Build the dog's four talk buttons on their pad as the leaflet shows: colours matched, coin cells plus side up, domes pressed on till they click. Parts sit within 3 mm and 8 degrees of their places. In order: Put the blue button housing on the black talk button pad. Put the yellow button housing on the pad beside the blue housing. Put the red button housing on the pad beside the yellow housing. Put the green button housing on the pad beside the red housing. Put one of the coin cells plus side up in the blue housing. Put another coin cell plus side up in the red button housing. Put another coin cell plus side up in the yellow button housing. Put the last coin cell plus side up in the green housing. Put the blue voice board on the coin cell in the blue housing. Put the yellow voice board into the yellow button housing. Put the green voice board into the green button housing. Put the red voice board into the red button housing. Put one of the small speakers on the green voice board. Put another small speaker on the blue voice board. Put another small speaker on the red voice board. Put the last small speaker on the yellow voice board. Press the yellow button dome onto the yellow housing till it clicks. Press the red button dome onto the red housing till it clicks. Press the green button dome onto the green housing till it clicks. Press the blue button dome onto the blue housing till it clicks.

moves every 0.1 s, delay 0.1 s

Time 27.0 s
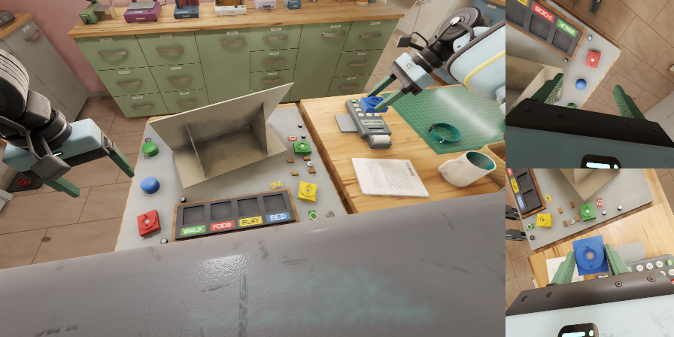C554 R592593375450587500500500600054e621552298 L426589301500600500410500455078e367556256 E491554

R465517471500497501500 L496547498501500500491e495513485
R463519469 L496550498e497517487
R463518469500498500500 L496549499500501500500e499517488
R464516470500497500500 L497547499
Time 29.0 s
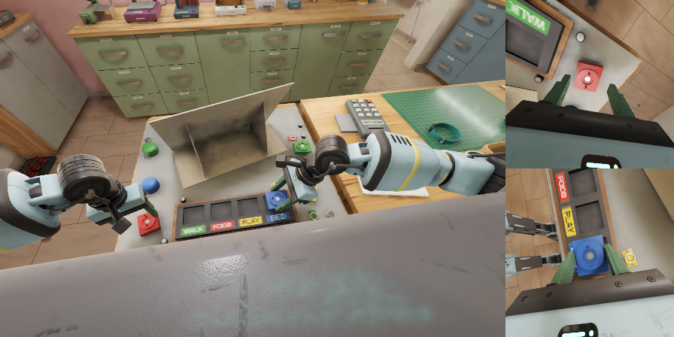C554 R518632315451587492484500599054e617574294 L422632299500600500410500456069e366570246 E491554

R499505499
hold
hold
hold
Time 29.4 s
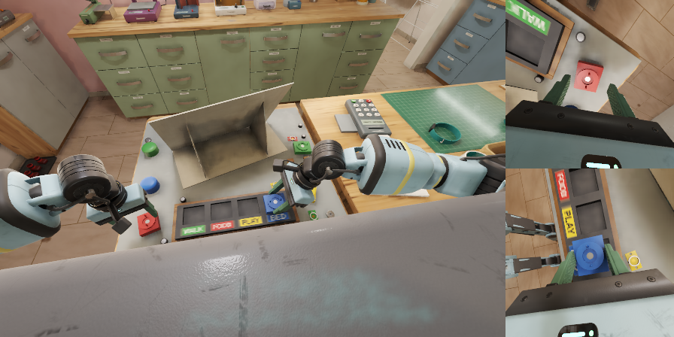C554 R518634314451587492484500599054e617575294 L422632299500600500410500456069e366570246 E491554

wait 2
R500501505
R501503510
R501504509
R501504505
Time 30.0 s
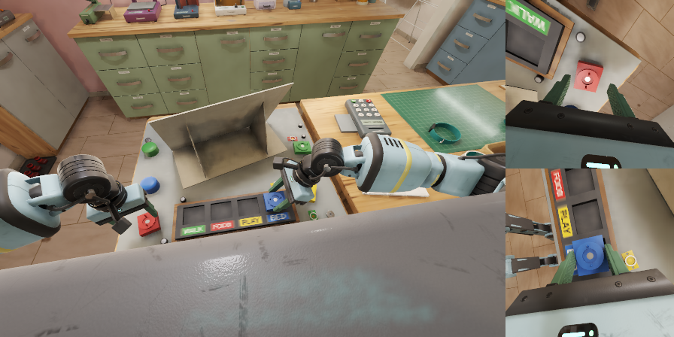C554 R518635317451587492484500599054e616575295 L422632299500600500410500456069e366570246 E491554

R500506502
R500508500
R500507500
R500506500
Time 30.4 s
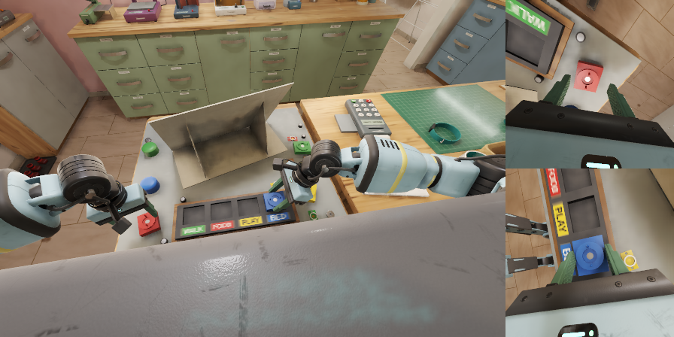C554 R518638318451587492484500599054e616577294 L422632299500600500410500456069e366570246 E491554

R500505500
R500504500
R500503500
hold
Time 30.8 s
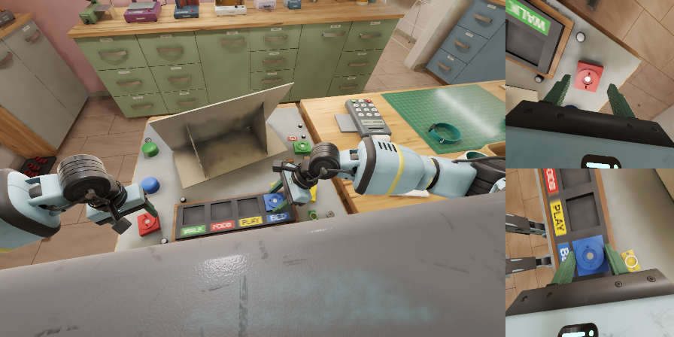C554 R518639318451587492484500599054e616577294 L422632299500600500410500456069e366570246 E491554

hold
R500501500500500500510
hold
hold
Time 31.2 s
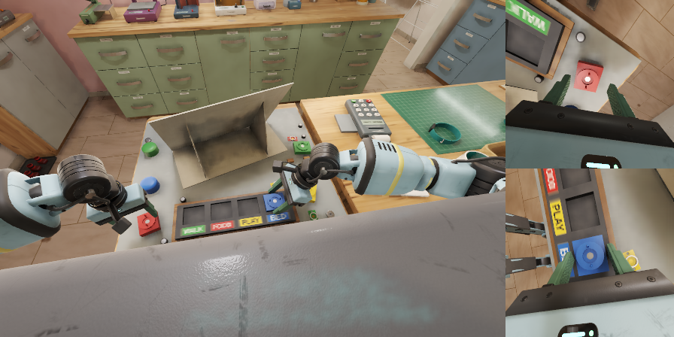C554 R518640318451587492484500599064e616577294 L422632299500600500410500456069e366570246 E491554

hold
R500499500
R501495501500501498500
R505490502501503496500
R514488506501507492503
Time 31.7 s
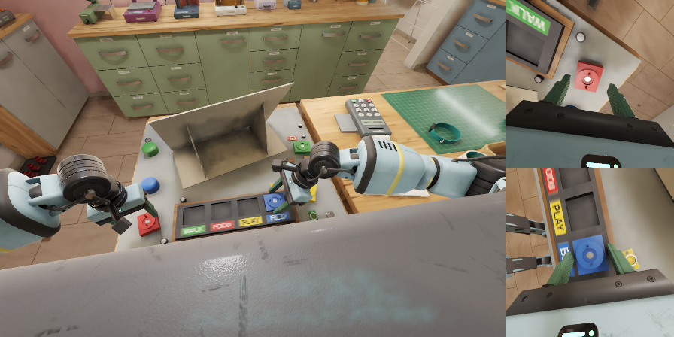C554 R519637318453588494486500599064e616576295 L422632298500600500410500456069e366570246 E491554

R523490510501510488509
R527492511501511487500e505485503
R528494511500511486505
R529495511499511486500
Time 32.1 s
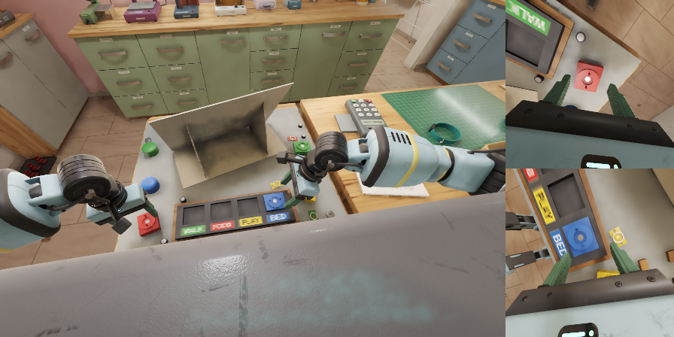C554 R530634323471596501502500600078e618570296 L422632299500600500410500456069e366570246 E491554

R529496511499511486500
R529497511498511486500
R528499510498511487500
R524503508498509488500
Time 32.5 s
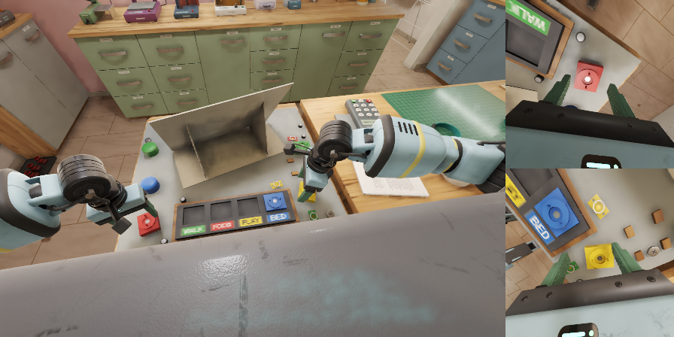C554 R543632328491600502520500598078e618567297 L422632299500600500410500456069e366570246 E491554

R518506506498507490500
R509506503
R503504501
hold
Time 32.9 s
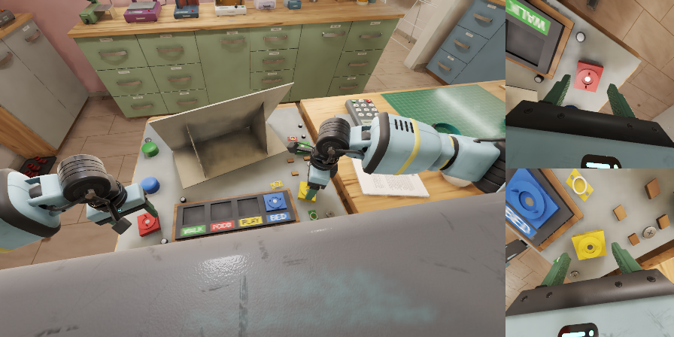C554 R548634329500600500526500597078e618567297 L422632298500600500410500456069e366570246 E491554

hold
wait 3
R500504500499501500500
R500509500
R500513500
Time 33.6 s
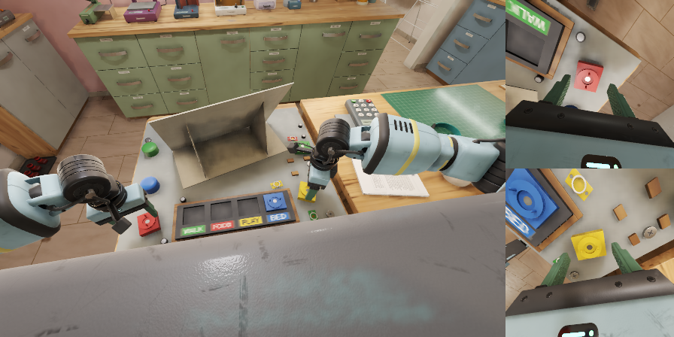C554 R548636329500600499527501596078e617568297 L422632299500600500410500456069e366570246 E491554

R499515500
R499514500
R500510500
R500506500
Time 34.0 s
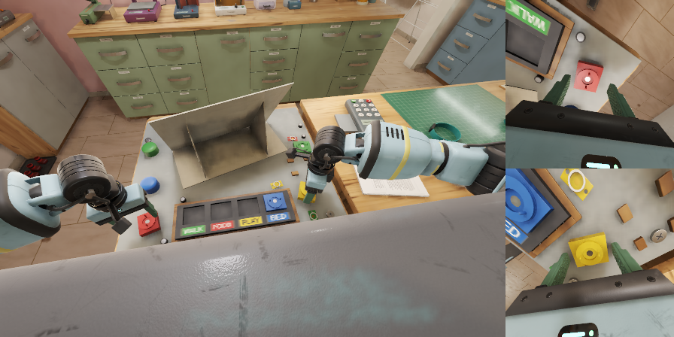C554 R548642329500600499526501596078e616571297 L422632298500600500410500456069e366570246 E491554

hold
R500501500
R501501500500501500479
hold
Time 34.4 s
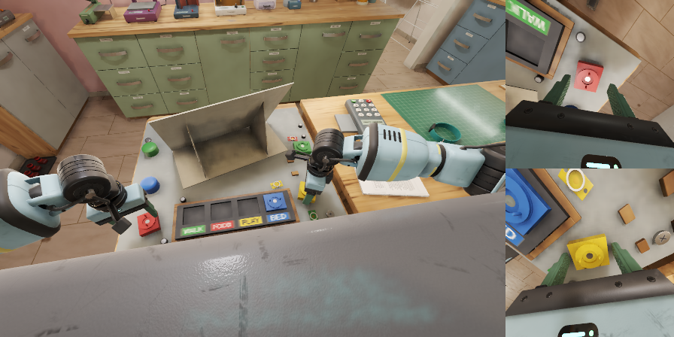C554 R548643329500600499527501596078e616571297 L422632299500600500410500456069e366570246 E491554

R500500500
hold
hold
hold
R500492500500502500490
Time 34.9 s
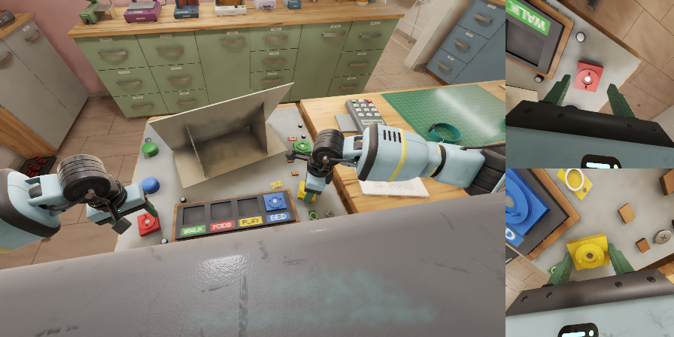C554 R548643329500600499527501596064e616571297 L422632299500600500410500456069e366570246 E491554

R499484499500505500500
R493477498500511500500
R487474496500516499500
R479477494500518499500e487495512
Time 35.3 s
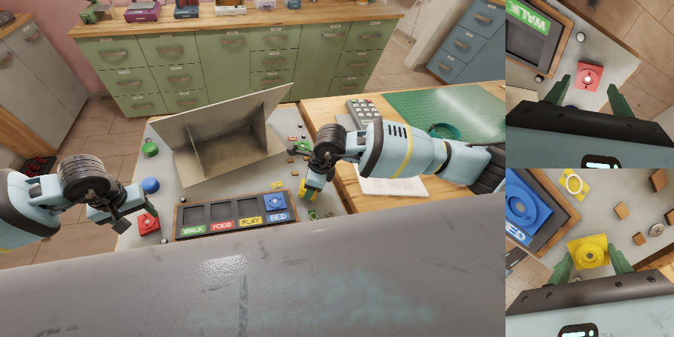C554 R546635329500600500539500592063e615569299 L422632299500600500410500456069e366570246 E491554

R472484492500518500500
R468491491500518500500
R467496490499519500500
R467498490500519500500
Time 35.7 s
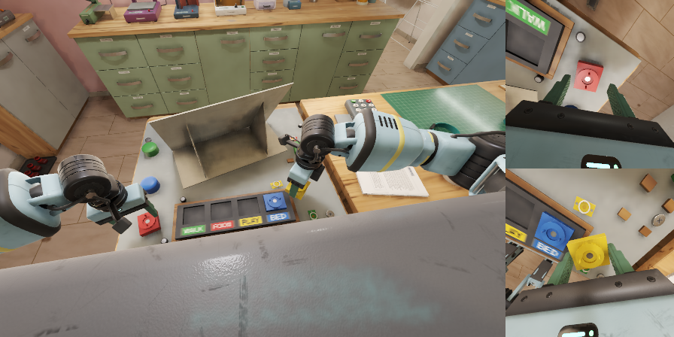C554 R534629325500600500563500578063e606571305 L422632299500600500410500456069e366570246 E491554

R467499490500519500500
R467500490500519500500
R467500491500518500500
R467501491500518501500
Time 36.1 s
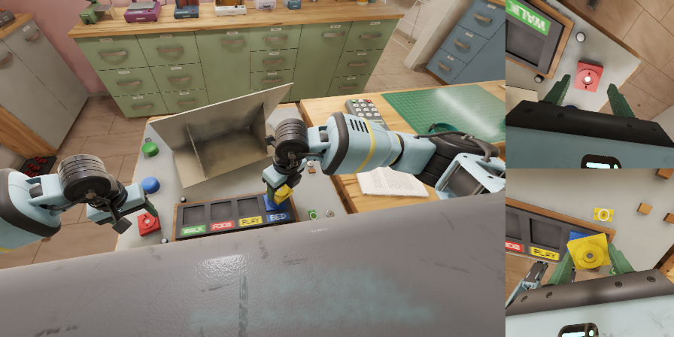C554 R519629321500600500583500556063e593576309 L422632299500600500410500456069e366570246 E491554

R467502490500519501500
R467503490500519500500
R469506491500518500500
R476511493500515500500
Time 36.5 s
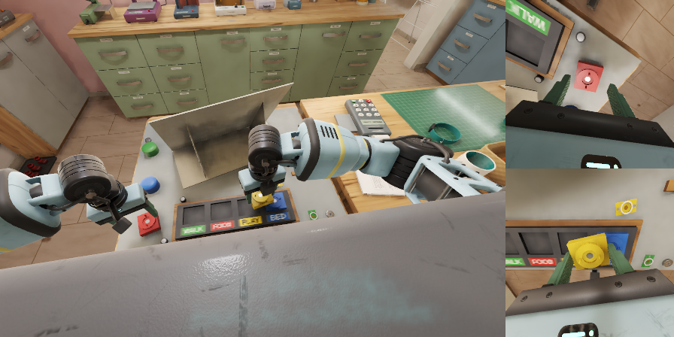C554 R504630317500600500595500530063e579581311 L422632299500600500410500456069e366570246 E491554

R485514495500511500500
R493510498500506500500
R499505500
hold
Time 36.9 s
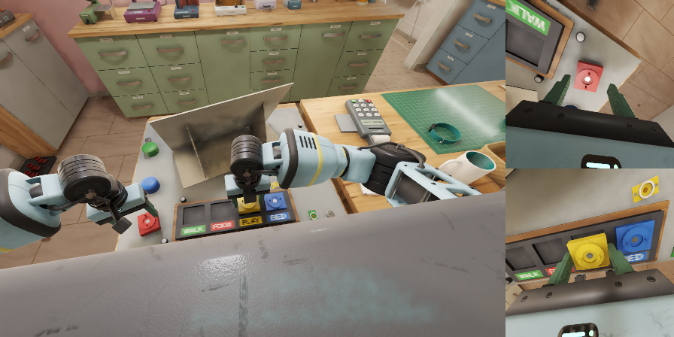C554 R498635315500600500599500516063e575584310 L422632299500600500410500456069e366570246 E491554

R500501500
hold
hold
hold
